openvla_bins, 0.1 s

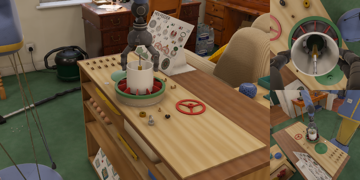R 23 -109 1414, 1 89 46, -98 -9 20, 122, tips 0 -74 177, 15 71 178, -15 70 178. Base. Camera 706, -1 -89 -46

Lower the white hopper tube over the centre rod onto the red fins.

128 120 124 128 128 128 218 128 126 128 128 131 128 128 131 128 128 128 128
